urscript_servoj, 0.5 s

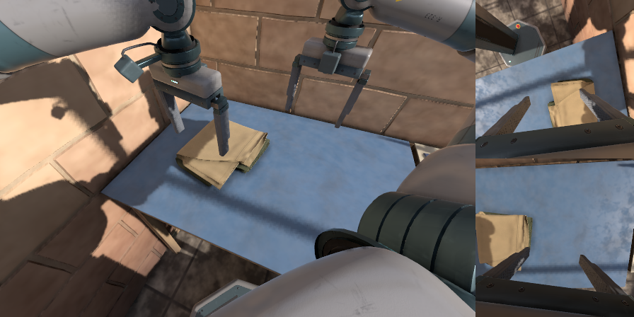R joints 137 78 -114 126 -67 102 111, 399 -423 264, -1 3 -100, -88 -47 -1, 128. L joints 104 2 -80 102 104 -96 40, 455 -120 264, 2 -4 -100, 88 47 0, 127. Torso joints 646. Base. Head -29 49. Camera 123 -40 568, 58 -31 -75, -48 -88 0
servoj([2.3967, 1.3610, -1.9843, 2.2031, -1.1770, 1.7771, 1.9336]) # right
rq_move(1) # right
servoj([1.8166, 0.0373, -1.3881, 1.7807, 1.8211, -1.6699, 0.7010]) # left
rq_move(1) # left
set_torso([0.646])
set_base([0.000, 0.000, 0.0000])
set_head([-0.5006, 0.8516])

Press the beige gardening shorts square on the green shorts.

servoj([2.4083, 1.3808, -1.9713, 2.2234, -1.1594, 1.8027, 1.9453]) # right
servoj([1.8193, 0.0602, -1.3811, 1.8085, 1.8355, -1.6777, 0.7078]) # left
set_base([0.000, 0.000, 0.0002])
set_head([-0.4976, 0.8518])
